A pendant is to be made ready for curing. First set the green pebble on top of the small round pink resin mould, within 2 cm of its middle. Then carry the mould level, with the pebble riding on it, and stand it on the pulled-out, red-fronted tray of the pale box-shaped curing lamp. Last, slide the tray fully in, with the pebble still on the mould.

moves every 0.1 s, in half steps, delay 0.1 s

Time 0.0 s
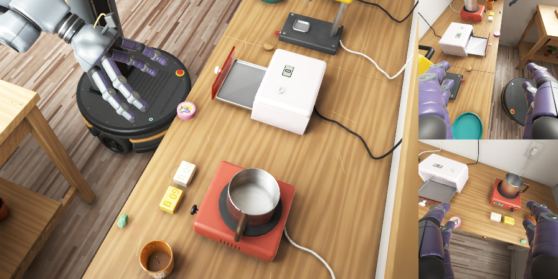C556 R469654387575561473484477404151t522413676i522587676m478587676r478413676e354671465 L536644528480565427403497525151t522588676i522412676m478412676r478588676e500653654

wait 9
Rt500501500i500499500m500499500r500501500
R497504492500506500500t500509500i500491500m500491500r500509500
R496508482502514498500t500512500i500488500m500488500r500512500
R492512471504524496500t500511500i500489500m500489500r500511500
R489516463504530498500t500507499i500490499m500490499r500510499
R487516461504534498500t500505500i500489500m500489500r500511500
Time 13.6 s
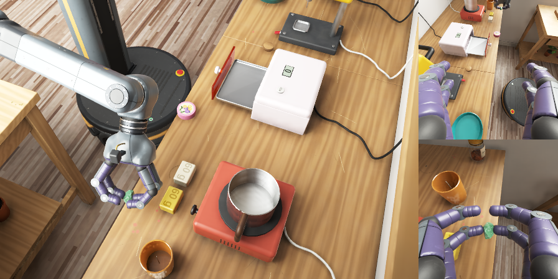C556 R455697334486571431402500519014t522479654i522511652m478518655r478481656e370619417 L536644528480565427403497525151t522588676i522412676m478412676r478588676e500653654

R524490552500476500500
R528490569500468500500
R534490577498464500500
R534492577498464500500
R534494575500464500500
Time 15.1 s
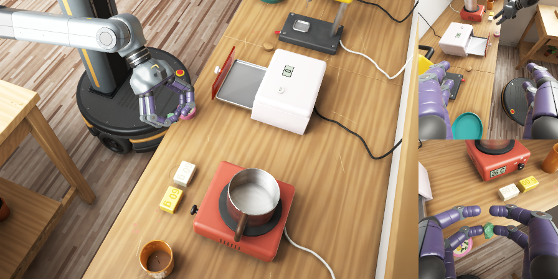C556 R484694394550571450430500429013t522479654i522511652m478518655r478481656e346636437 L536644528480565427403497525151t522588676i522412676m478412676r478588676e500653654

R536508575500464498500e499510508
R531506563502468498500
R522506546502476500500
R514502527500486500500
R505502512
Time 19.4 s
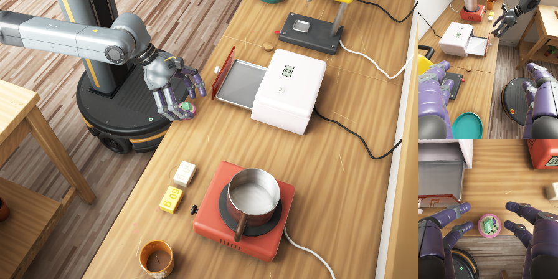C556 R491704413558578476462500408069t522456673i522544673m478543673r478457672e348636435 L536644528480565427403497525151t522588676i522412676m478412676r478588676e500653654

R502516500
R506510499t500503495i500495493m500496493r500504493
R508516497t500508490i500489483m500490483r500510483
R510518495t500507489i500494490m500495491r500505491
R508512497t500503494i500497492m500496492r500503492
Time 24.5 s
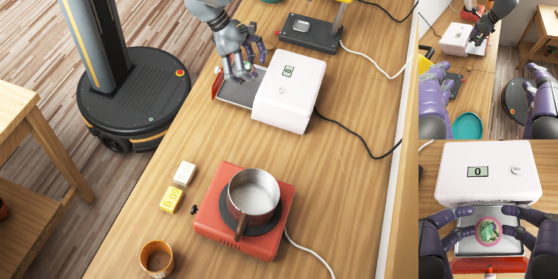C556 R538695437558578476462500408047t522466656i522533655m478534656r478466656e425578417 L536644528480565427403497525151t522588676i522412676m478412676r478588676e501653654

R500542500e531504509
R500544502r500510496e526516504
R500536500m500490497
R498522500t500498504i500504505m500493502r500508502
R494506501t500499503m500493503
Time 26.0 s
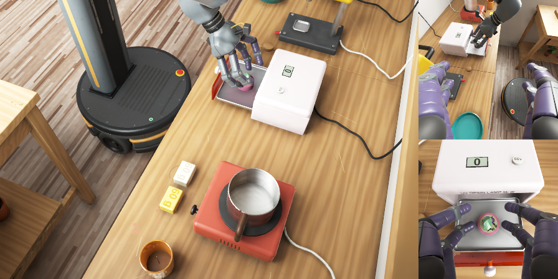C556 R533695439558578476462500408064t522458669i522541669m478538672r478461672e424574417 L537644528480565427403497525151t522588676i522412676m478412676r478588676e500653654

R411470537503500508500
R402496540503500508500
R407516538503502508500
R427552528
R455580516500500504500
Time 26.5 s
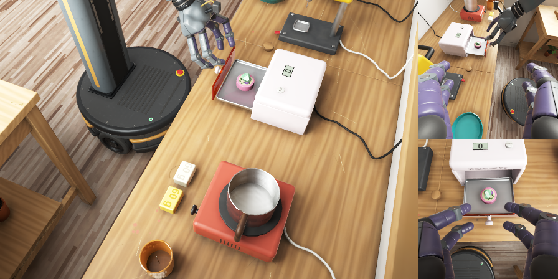C556 R511688449554581478462501407064t522458669i522541669m478541669r478458669e402574415 L536644528480565427403497525151t522588676i522412676m478412676r478588676e500653654

R479580508
R496558502
R500530500
hold
hold
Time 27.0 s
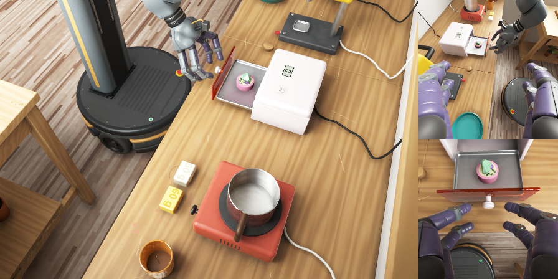C556 R505705451553582478462500408064t522458669i522541669m478541669r478458669e409581413 L537644528480566427403497525151t522588676i522412676m478412676r478588676e500653654

hold
R512500495
R527500490
R535500487
R539500485
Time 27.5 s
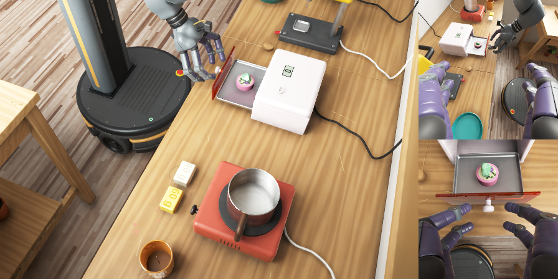C556 R507704450553582478462500408064t522458669i522541669m478541669r478458669e411580413 L536644528480565427403497525151t522588676i522412676m478412676r478588676e500653654

R550498480
R560498475
R564500473
R562500475
R562498475
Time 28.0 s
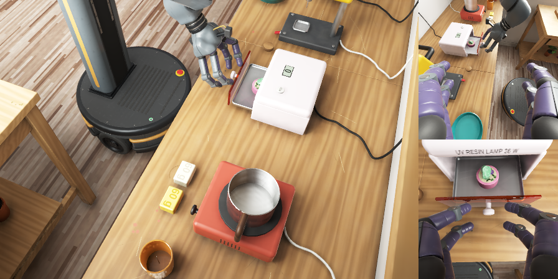C556 R522704444553582478462500408064t522458669i522541669m478541669r478458669e422578416 L536644528480566427403497524151t522588676i522412676m478412676r478588676e500653654

R558498477t500500501
R544500482
R529500488
R521498492
R517498493
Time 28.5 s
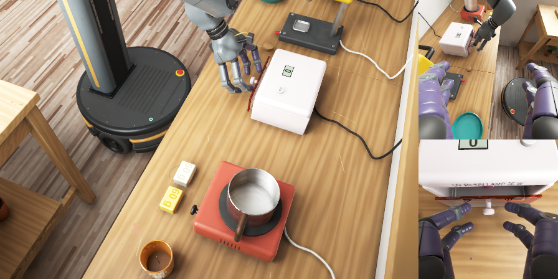C556 R535704438553582478462500407064t522458670i522541669m478541669r478458669e431577419 L536644528480566427403497524151t522588676i522412676m478412676r478588676e500653654

R510500495
hold
Rt500500499
Ri500501501
R502498498t501496506i500505508m500504507r500496507
R488494505t501490507i500513509m500513507r500488507
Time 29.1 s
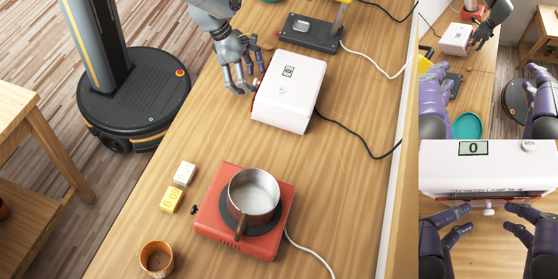C556 R537704438553582478462500407063t522458669i522541669m478541669r478458669e432577419 L536644528480565427403497525151t522588676i522412676m478412676r478588676e500653654

R469490511t501480506i500524507m500517505r500484505
R446472520t500484502i500518502r500488501
R434448525t499493500i500507499
R438430525i500499499
R450424522i500497499
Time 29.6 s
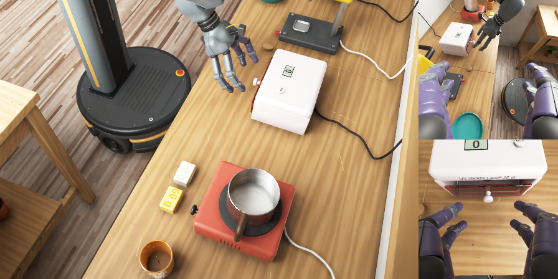C556 R527698442553582478462500407105t522439676i522563677m478559676r478441676e421574417 L537644528480565427403497525151t522588676i522412676m478412676r478588676e500653654

R465436515t500501500
R477456510
R488478505
hold
hold
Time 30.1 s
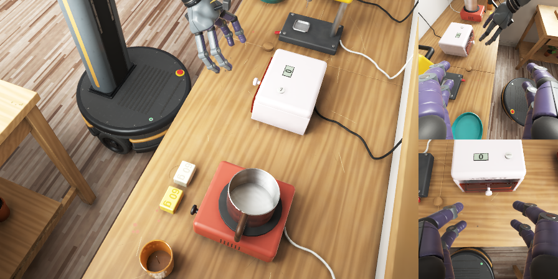C556 R518683446553582478462500407100t522441676i522560676m478559676r478441676e406570416 L536644528480565427403497525151t522588676i522412676m478412676r478588676e500653654

hold
hold
hold
hold
hold
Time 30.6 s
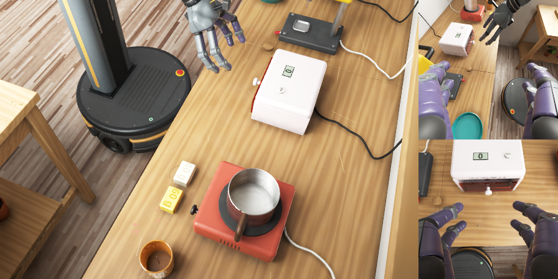C556 R518683446553582478462500407100t522441676i522560676m478559676r478441676e406570416 L536644528480565427403497525151t522588676i522412676m478412676r478588676e500653654

hold
hold
hold
hold
hold
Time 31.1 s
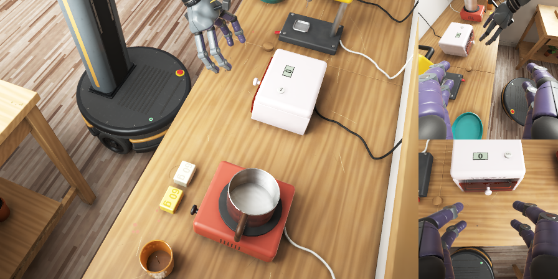C556 R518683446553582478462500407100t522441676i522560676m478559676r478441676e406570416 L536644528480565427403497525151t522588676i522412676m478412676r478588676e500653654

done
